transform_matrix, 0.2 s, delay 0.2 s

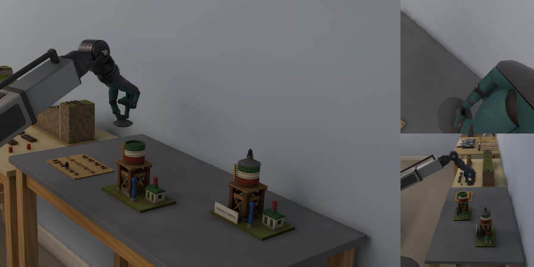R 739 83 197, 0 2 -100, 100 -7 0, 0, tips 15 38 122, 16 63 122, 7 33 70, -8 29 64, -17 31 56. Base. Camera -386 -1318 678, 69 66 -28, 70 -71 5
matrix: 0.073 0.997 -0.003 0.739 0.997 -0.073 0.016 0.083 0.015 -0.004 -1.000 0.197; gripper: 0.000; thumb: 0.015 0.038 0.122; index: 0.016 0.063 0.122; middle: 0.007 0.033 0.070; ring: -0.008 0.029 0.064; little: -0.017 0.031 0.056
base: 0.000 0.000 0.000

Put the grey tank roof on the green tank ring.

matrix: 0.098 0.995 -0.005 0.695 0.995 -0.098 0.007 -0.008 0.006 -0.006 -1.000 0.204; thumb: 0.017 0.052 0.116; index: 0.018 0.049 0.118; middle: 0.007 0.033 0.071; little: -0.016 0.031 0.057
